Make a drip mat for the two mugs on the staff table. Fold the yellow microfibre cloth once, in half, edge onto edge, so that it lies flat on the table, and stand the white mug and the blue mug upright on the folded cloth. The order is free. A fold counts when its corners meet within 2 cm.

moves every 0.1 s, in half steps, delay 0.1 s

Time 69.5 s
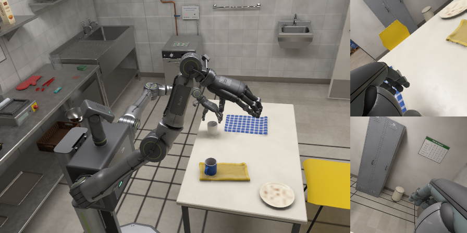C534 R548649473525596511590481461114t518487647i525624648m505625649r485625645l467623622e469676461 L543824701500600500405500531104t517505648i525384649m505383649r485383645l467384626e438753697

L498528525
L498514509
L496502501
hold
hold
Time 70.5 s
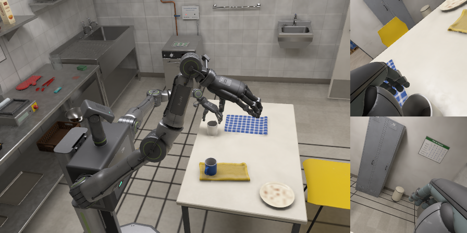C534 R548649472525596511590481461114t518487647i525624648m505625649r485625645l467623622e469676461 L544834709500600500406500533104t517505648i525384649m505383649r485383645l467384626e441765695

L500570498
L500558498
L498536499502500500500
hold
L496502499
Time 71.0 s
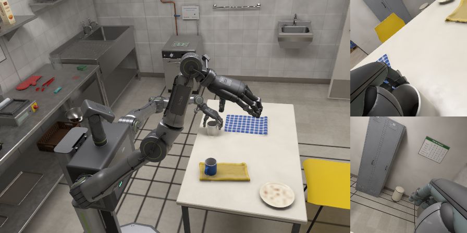C534 R548649473525596511590481461114t518487647i525624648m505625649r485625645l467623622e469676461 L544847709500600500406500533104t517505648i525384649m505383649r485383645l467384626e443776692

Lt500497500i500501500m500501500r500502500l500502501
Lt500494500i500504500m500505500r500506500l500505502
Lt500491500i500507500m500508500r500509500l500507503
Lt500490500i500509500m500510500r500510500l500509503
L498496499t500489500i500510500m500511500r500510500l500509502
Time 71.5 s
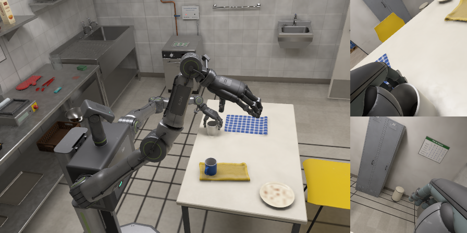C534 R548649473525596511590481461114t518487647i525624648m505625649r485625645l467623622e469676461 L544847709500600500406500533090t518497648i525390650m505390649r485391644l468390629e443777692

Lt500489500i500510500m500511500r500510500l500510501
Lt500489500i500510500m500511500r500511500l500504500
Lt501500500i500499500m500500499r500503500
Lt501489500i500503500m500501499
Lt501477498i500509500m500504499
Lt501469496i499514499m500508499
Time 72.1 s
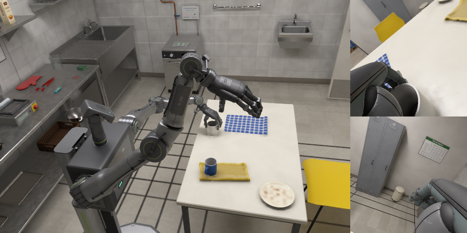C534 R548649473525596511590481461114t518487647i525624648m505625649r485625645l467623622e469676461 L544847709500600500406500533074t518489648i525398650m505398649r485403644l468400630e443777692

Lt501472496i499515499m500509499
Lt501471495i499518498m501512498r500502500l499502500
hold
L497492497m501512499r500502500
L499470494
L498444490
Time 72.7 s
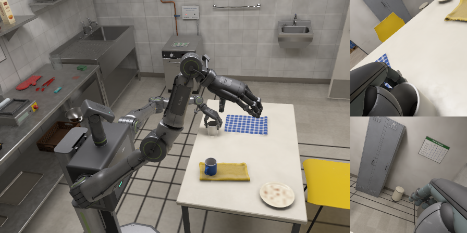C534 R548650473525596511590481461114t518487647i525624648m505625649r485625645l467623622e469676461 L544847709500600500406500533071t518486648i525398649m505398649r485404644l467402630e443777692

L501430485
L501432479
L500452482
hold
hold
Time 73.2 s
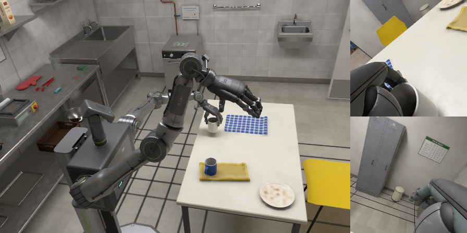C534 R548649472525596511590481461114t518487647i525624648m505625649r485625645l467623622e469676461 L545836706500600501406500533071t518486648i525398649m505398649r485404645l467402630e441768694

hold
hold
hold
hold
hold
L495492497
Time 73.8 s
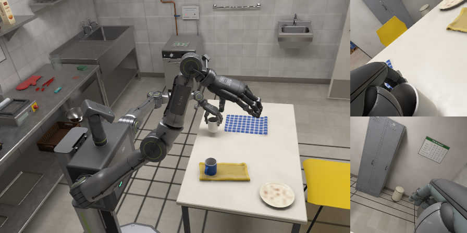C534 R548649473525596511590481461114t518487647i525624648m505625649r485625645l467623622e469676461 L545836706500600500406500533071t518486648i525398649m505398649r485404645l467402630e441768695

hold
hold
hold
L503492470
L511492437
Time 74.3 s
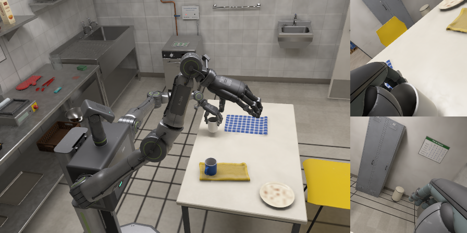C534 R548649473525596511590481461114t518487647i525624648m505625649r485625645l467623622e469676461 L545836706500600500406500533071t518486648i525398649m505398649r485404645l467402630e441767695

L521492400
L526490378
L529490365500500498500
L530488361
L530488361
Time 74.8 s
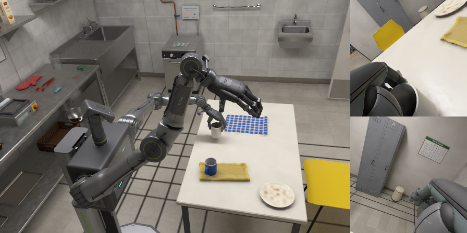C534 R548650472525596511590481461114t518487647i525624648m505625649r485625645l467623622e469676461 L550835685500600501406499533071t518486648i525398649m505398649r485404645l467402630e442770694

L530490361
L530490361
L529490359
L529490359
L529490359
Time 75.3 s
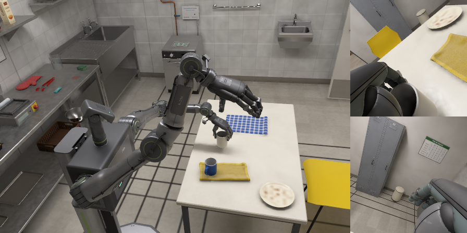C534 R548649473525596511590481461114t518487647i525624648m505625649r485625645l467623622e469676461 L557834656500600501406500533071t518486648i525398649m505398649r485404645l467402630e449783688

L529490359
L529490359
L529488359500502498500
L532490360
L530496361
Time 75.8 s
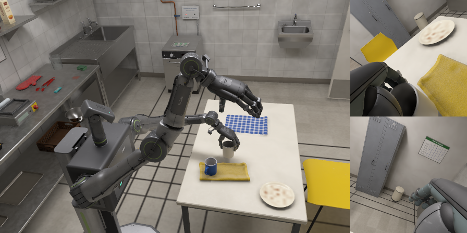C534 R548649473525596511590481461114t518487647i525624648m505625649r485625645l467623622e469676461 L564833627500600500406500533071t518486648i525398649m505398649r485404645l467402630e463801672

L528506363
L524528379
L519548403
L512558439
L504550468
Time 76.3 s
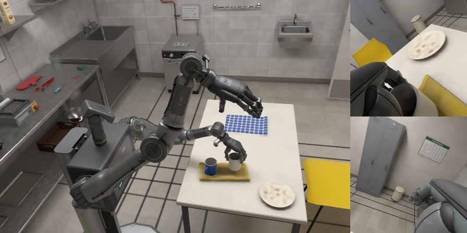C534 R548650472525596511590481461114t518487647i525624648m505625649r485625645l467623622e469675461 L570839602500600500406500533071t518486648i525398649m505398649r485404645l467402630e475816648

L500532490
hold
L498500499
hold
hold
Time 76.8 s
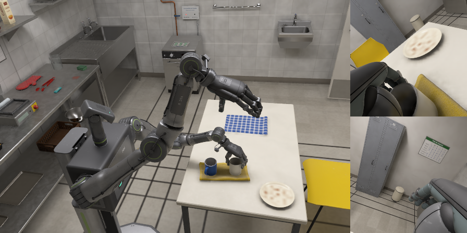C534 R548649473525596511590481461114t518487647i525624648m505625649r485625645l467623622e469675461 L570845600501600500406500534071t518486648i525398649m505398649r485404645l467402630e474821642

hold
hold
hold
L500496500
hold
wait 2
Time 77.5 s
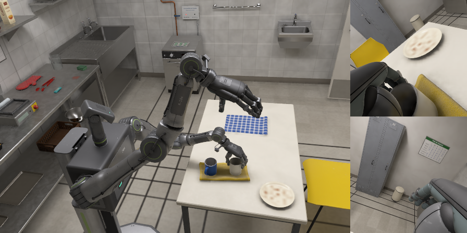C534 R548649473525596511590481461114t518487647i525624648m505625649r485625645l467623622e469675461 L571845600501600500406500534071t518486648i525398649m505398649r485404645l467402630e474821642

hold
L498498499t500485499i500509500m500506499
Lt499500500i500501500m500501500
Lt500501500i500499500m500499500r500499500l500499500
hold
Lt500499500i500499500m500499500r500498500l500498500
Lt500501500i500499500m500499500r500498500l500498500
Lt500504500i500495500m500495500r500494500l500495500
Lt500511500i500492500m500492500r500488500l501493499
Lt500512500i500490500m500490500r500486500l501491498
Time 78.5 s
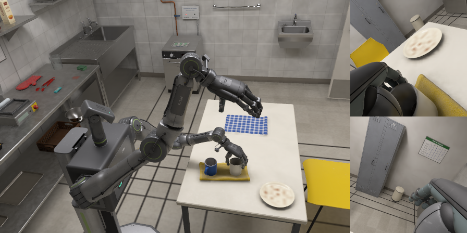C534 R548649473525596511590481461114t518487647i525624648m505625649r485625645l467623622e469675461 L571845600501600500406501534081t518491648i525393649m504393649r485399645l467397630e474821642

Lt500510500i500491500m500491500r500488500l500492497
Li500496500m500495500l499493497
Lm500499500l499495498
L496484499i500502500m500502500
L496460499
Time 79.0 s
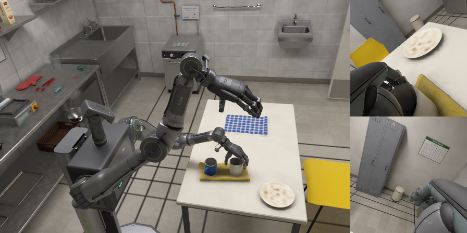C534 R548649473525596511590481461114t518487647i525624648m505625649r485625645l467623622e469675461 L571845600501600500406501534102t518504648i525384649m504384650r485385645l467387627e474821642

L498430499
L498404499
L491390498
L477386497
L454396497
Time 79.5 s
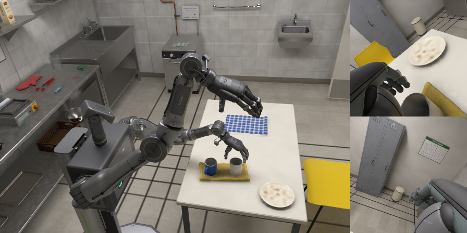C534 R548649473525596511590481461114t518487647i525624648m505625649r485625645l467623622e469675461 L570829600501600500406501534101t518504648i525385649m504385650r485385645l466384626e478815645

L425416496
L404438495
L396458495
L404470495
L420480495
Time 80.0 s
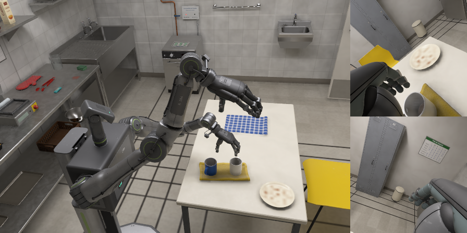C534 R548649473525596511590481461114t518487647i525624648m505625649r485625645l467623622e469675461 L554815599502600500406501533101t518504648i525385649m504385650r485385645l466384626e477807655

L443486495
hold
hold
hold
hold
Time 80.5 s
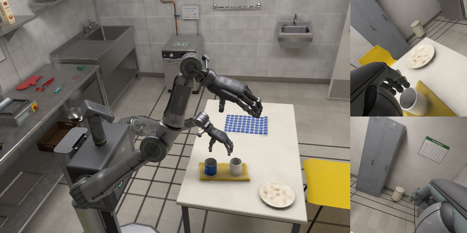C534 R548649473525596511590481461114t518487647i525624648m505625649r485625645l467623622e469675461 L546813598501600500406501534101t518504648i525385649m504385650r485385645l466384626e473805661

hold
hold
hold
hold
hold
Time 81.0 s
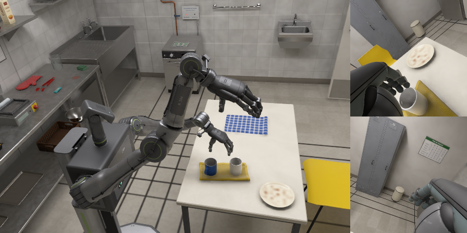C534 R548649473525596511590481461114t518487647i525624648m505625649r485625645l467623622e469675461 L546813599501600500406501534101t518504648i525385649m504385650r485385645l466384626e473805661

hold
hold
hold
hold
hold
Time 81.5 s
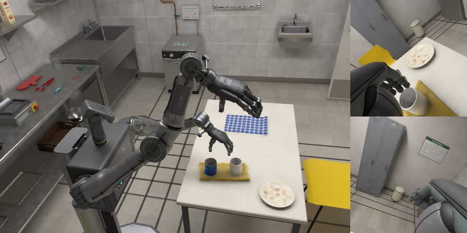C534 R548649473525596511590481461114t518487647i525624648m505625649r485625645l467623622e469675461 L546813599501600500406501534101t518504648i525385649m504385650r485385645l466384626e473805661

done
